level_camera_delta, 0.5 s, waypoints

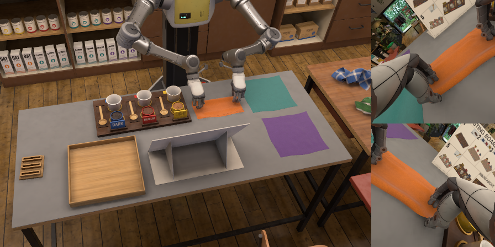R 117 1395 1407, 0 100 -3, 31 -3 -95, 36, tips 12 9 134, 25 61 135, 7 61 135, -10 43 71. L 316 1394 1460, 0 100 -2, -17 2 99, 33, tips 12 -12 135, 25 -62 135, 6 -61 135, -11 -43 72. Base. Camera 2231, 3 74 67, 100 -3 0

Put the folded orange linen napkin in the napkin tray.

R500503499500500500488t502515500i500501500m500500500r499500500 L500502499500500500481t501491500i500500500m501500500r500500500 B500500500
